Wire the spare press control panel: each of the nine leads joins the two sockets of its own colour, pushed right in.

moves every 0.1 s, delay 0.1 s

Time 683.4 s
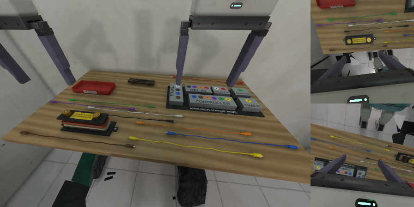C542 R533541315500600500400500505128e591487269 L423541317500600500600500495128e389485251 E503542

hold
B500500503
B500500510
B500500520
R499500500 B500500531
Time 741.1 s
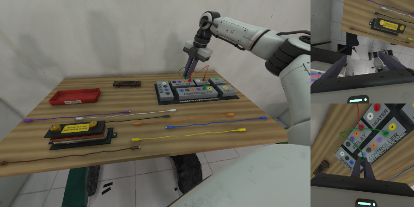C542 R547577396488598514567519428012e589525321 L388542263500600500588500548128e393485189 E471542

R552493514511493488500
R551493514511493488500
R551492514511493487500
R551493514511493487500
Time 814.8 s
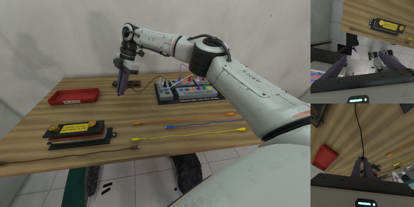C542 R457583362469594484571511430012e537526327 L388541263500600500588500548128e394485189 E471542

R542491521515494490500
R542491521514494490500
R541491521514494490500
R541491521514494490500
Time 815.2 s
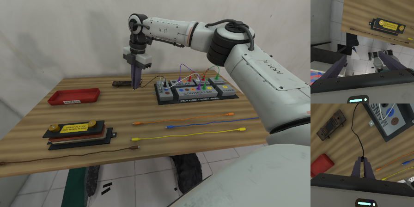C542 R476579372484599504579515440012e548519327 L388541263500600500588500548128e394485189 E471542

R541491522514494490500
R541491522514494490500
R541492521514494490500
R541492521515494490500
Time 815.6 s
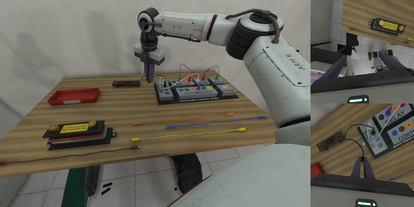C542 R494575382497597525586515451012e560514326 L388541263500600500588500548128e394485189 E471542

R541492522515494491500e528492493
R540495524514494491500e527496493
R539498526514495490500
R536504529514495490500
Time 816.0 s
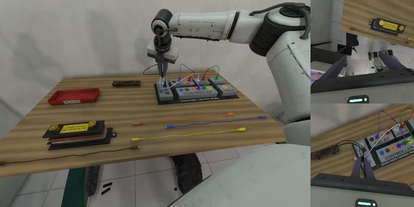C542 R512571392507588546592512463012e572512324 L388541263500600500588500548128e394485189 E471542

R533508532515494490500
R527516535515494490500
R521523536514494491500
R516529535511496493500
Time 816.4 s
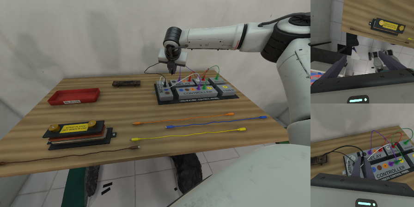C542 R526575406515574565596505473012e580516323 L388541263500600500588500548128e394485189 E471542

R513531532507497496500e493514506
R508527522504498498500
R503521512
R501512504
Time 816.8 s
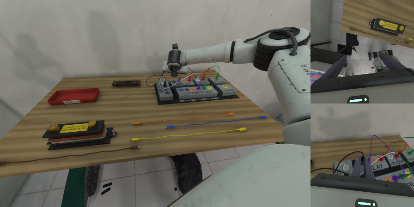C542 R532588419517565574598500478012e578522325 L388541263500600500588500548128e394485189 E471542

R500504501
hold
hold
hold
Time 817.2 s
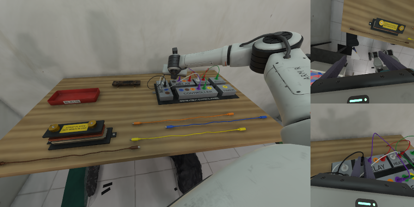C542 R532591420517564575598500478012e577524326 L388541263500600500588500548128e394485189 E471542

hold
hold
R500504501
R500507501
R500509501
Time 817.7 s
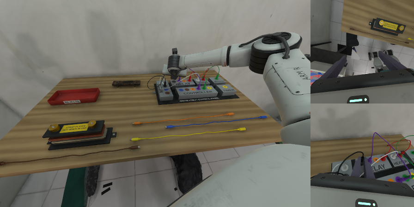C542 R532592420517565574598500478012e577524326 L388541263500600500588500548128e394485189 E471542

R500508500
R500508500
R501508500499500500500
R502509499498500500500e500508502
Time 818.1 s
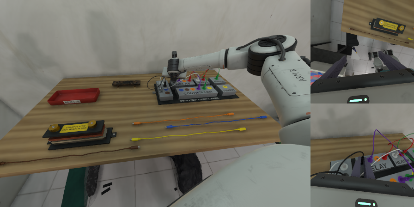C542 R532595421517564575598500478012e576526326 L388541263500600500588500548128e394485189 E471542

R502512499497500500500e502510501
R503514499e501509501
R503516498
R504516498497501499500
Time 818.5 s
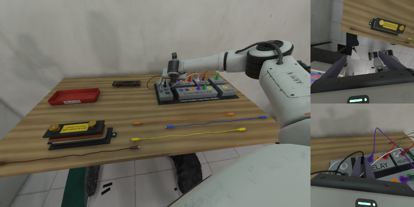C542 R532597421516565574598500479012e577529327 L388541263500600500588500548128e394485189 E471542

R505519498495501499500
hold
hold
R503510499498500500500
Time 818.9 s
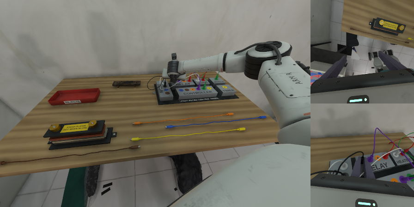C542 R532597421517564575598500478012e577529328 L388541263500600500588500548128e394485190 E471542

R501501500500500500510
R500499500
hold
hold
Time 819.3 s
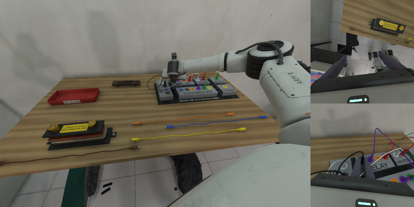C542 R532597421517564575598500478015e577529326 L388541263500600500588500548128e394485189 E471542

R499498499500500500500
R498492492
R496483482500500500508
R494474473498501502500
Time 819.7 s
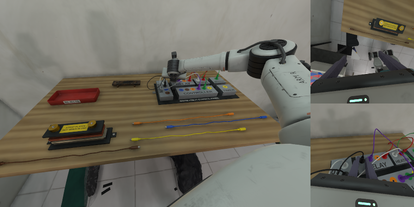C542 R532594418517564575598500478029e578528326 L388541263500600500588500548128e394485189 E471542

R493469468496503504500e511482493
R492470468492505507500
R493473470489507509500
R492477472487508511500
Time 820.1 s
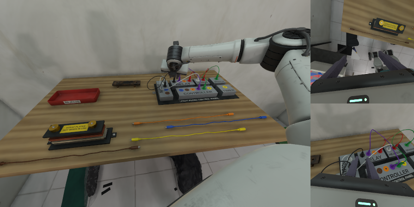C542 R529581405515571569596506473030e583522323 L388541263500600500588500548128e394485189 E471542

R490480472487508512500
R488483472487508512500
R486486472487508511500
R484489471487508511500
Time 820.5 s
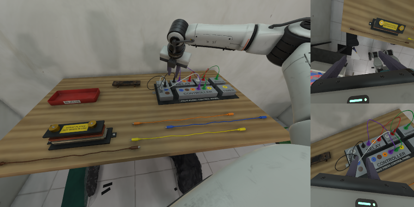C542 R524573392508585552590516460030e585518322 L388541263500600500588500548128e394485189 E471542

R482491471487508511500
R481495472487508511500
R480498472488508511500e498497500
R479501473488508512500e499498500
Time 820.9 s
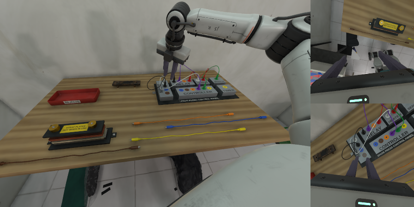C542 R516570379498594534581521445030e583516322 L388541263500600500588500548128e394485189 E471542

R478502473487508512500
R478504473487507512500
R477504474488507512500
R478504474487508511500
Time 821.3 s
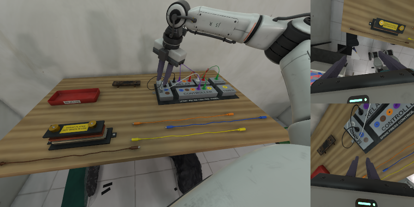C542 R506571367484597517570523432030e583516322 L388541263500600500588500548128e394485189 E471542

R477504474487508511500
R477505474488507512500
R477505473488507512500
R478506474487508512500
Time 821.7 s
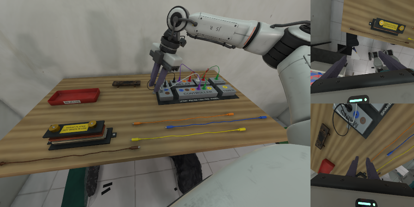C542 R496573355468595501557520420030e584520322 L388541263500600500588500548128e394485189 E471542

R478508475487508512500
R479512475488507512500
R480514476488507512500e509513498
R481518478487508512500e510513497
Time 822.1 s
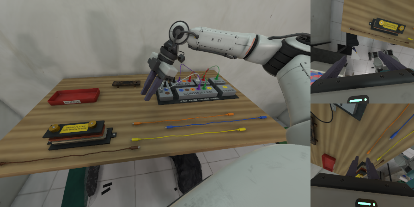C542 R486577344451587489544513411030e588525322 L388541263500600500588500548128e394485189 E471542

R483523480487508512500
R485530482489507511500
R487535485491506509500
R491533489494503506500
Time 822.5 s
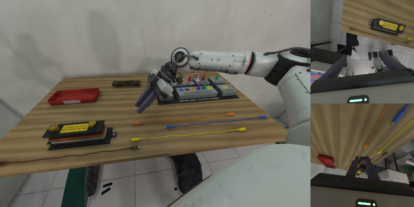C542 R479588336436574481532503405030e592532321 L388541263500600500588500548128e394485189 E471542

R494528493497501503500
R497516496
hold
hold
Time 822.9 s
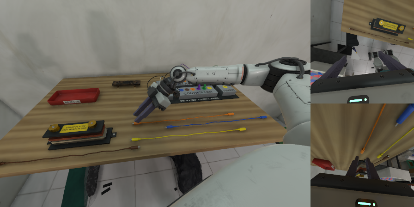C542 R477598333432571479530500405030e592538321 L388541263500600500588500548128e394485189 E471542

hold
R500507501
R500514501
R500518501
R500518501
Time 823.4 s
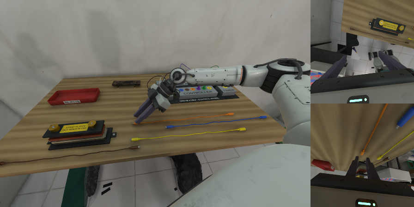C542 R477601333433571479530500405030e592539321 L388541263500600500588500548128e394485189 E471542

R500515501
R500511500
R500506500
hold
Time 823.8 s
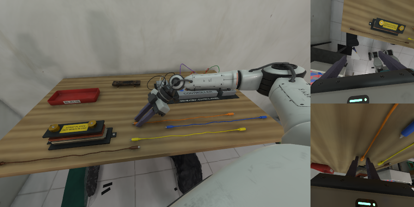C542 R477607333433571479530500405030e591542322 L388541263500600500588500548128e394485189 E471542

hold
R500502500500500500470
hold
hold
hold
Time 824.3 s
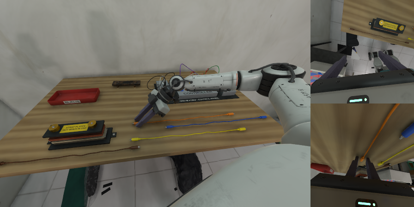C542 R477607333432570479530500405030e591542322 L388541263500600500588500548128e394485189 E471542

hold
hold
hold
hold
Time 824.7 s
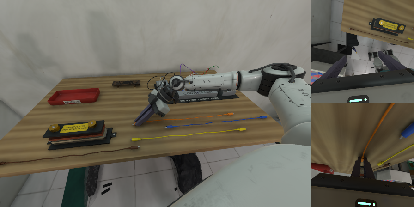C542 R477607333432570479530500405012e591542322 L388541263500600500588500548128e394485189 E471542

R502491502501499499500
R506478505502499498500
R511467509505497495500
R517465512508495492500
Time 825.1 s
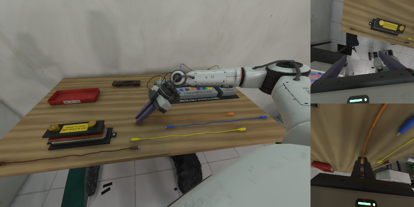C542 R479601335434573480531502405012e592540321 L388541263500600500588500548128e394485189 E471542

R521469514510493490500
R524476516511492489500
R526482517512491489500
R527487518513491488500e499485499
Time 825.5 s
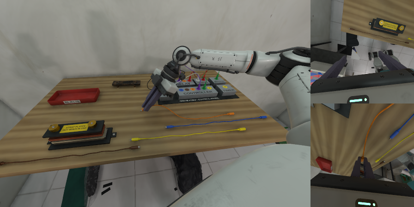C542 R489589341448584486542511410012e593532321 L388541263500600500588500548128e394485189 E471542

R529491519513492488500e500485498
R530494520512492488500
R531496520512492488500
R531497519512492488500
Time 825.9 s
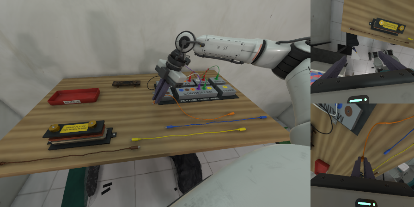C542 R501585350465594497556519419012e593527320 L388541263500600500588500548128e394485189 E471542

R531498519513492488500
R531498520513491488500
R531497520512492489500
R531497520512492489500
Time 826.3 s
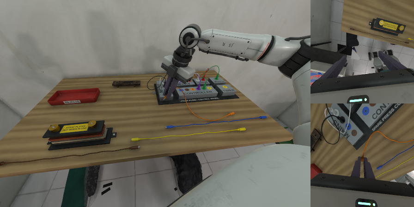C542 R515584359481597513570522432012e595525318 L388541263500600500588500548128e394485189 E471542

R530497520513492488500
R530498520513492488500
R531498519513492488500e511499492
R531498520512492489500
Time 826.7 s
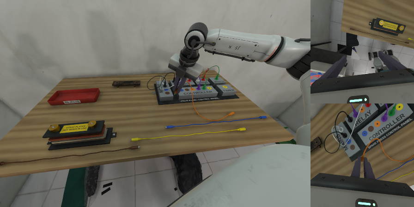C542 R529583368495595530581521446012e599525316 L388541263500600500588500548128e394485189 E471542

R531497520512492489500
R531498520513492488500
R530499521513491488500
R529500522512492488500
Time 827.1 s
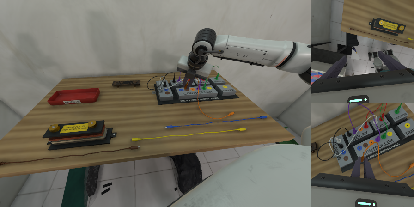C542 R543581377506587548591515461012e605527311 L388541263500600500588500548128e394485189 E471542

R528502524512492489500
R527505526513492489500
R524511530511493490500
R520517532508495493500
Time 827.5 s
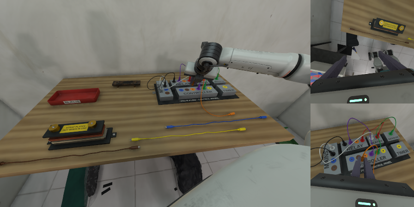C542 R555583388513575564596505474012e610531307 L388541263500600500588500548128e394485189 E471542

R513520524505497496500
R506520512e499501501
R502512504e499498501
R500503501
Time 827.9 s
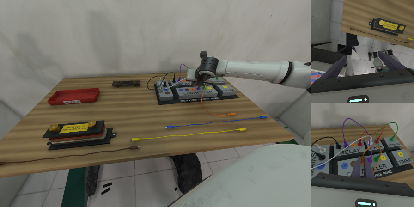C542 R560592397515570569598501478012e611533307 L388541263500600500588500548128e394485189 E471542

hold
hold
hold
hold
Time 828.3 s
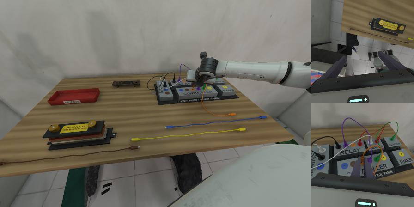C542 R560592397514571569598502478012e611533307 L388541263500600500588500548128e394485189 E471542

hold
hold
hold
R500504500
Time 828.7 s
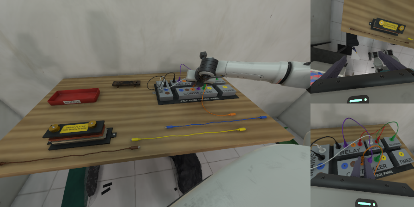C542 R560592397514571569598502478012e611533307 L388541263500600500588500548128e394485189 E471542

R500507500
R500508501
R500508500
R501509499
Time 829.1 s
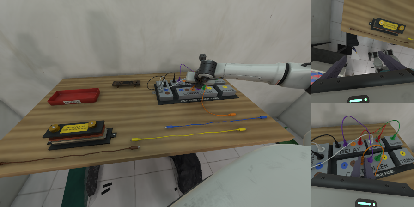C542 R560594397515571569598502478012e610533307 L388541263500600500588500548128e394485189 E471542

R502508499499500500500
R502511499497500500500
R503514499
R503515499
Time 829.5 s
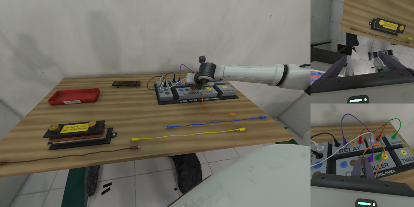C542 R560596397514571569598502478012e610534308 L388541263500600500588500548128e394485190 E471542

R504518499496500500500
R504521499
R505521498495501499500
R505520498
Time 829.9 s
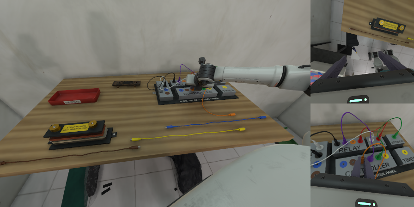C542 R560598398514570570598502479012e610535308 L388541263500600500588500548128e394485190 E471542

hold
hold
R502510500497500500500
R500502501500500500510
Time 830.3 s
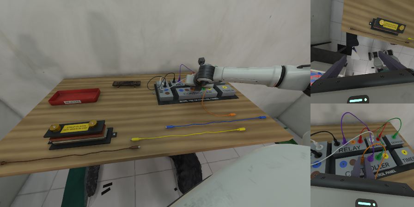C542 R560598398515570570598501478012e610535309 L388541263500600500588500548128e394485190 E471542

R500500501
hold
hold
hold
